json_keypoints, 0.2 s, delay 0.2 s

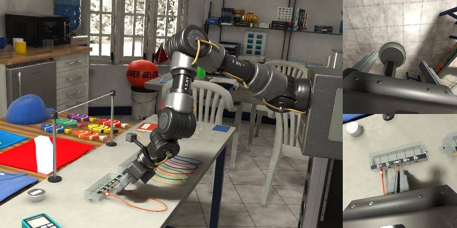R 353 -709 25, -8 -62 -78, -99 14 0, 3. L 484 -43 322, 0 0 -100, 0 -100 0, 110. Camera 1433 -368 565, -95 -18 -26, -20 98 7
{"right": {"points": [363.1, -635.4, 118.6, 364.7, -711.0, 24.7, 341.5, -707.8, 24.6]}, "left": {"points": [484.0, -43.0, 442.2, 483.9, -107.9, 322.2, 484.0, 22.1, 322.3]}}

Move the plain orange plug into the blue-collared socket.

{"right": {"points": [327.7, -622.9, 118.6, 327.4, -698.0, 24.4, 307.6, -695.3, 24.4]}, "left": {"points": [484.1, -42.7, 442.2, 484.0, -107.7, 322.2, 484.0, 22.3, 322.2]}}
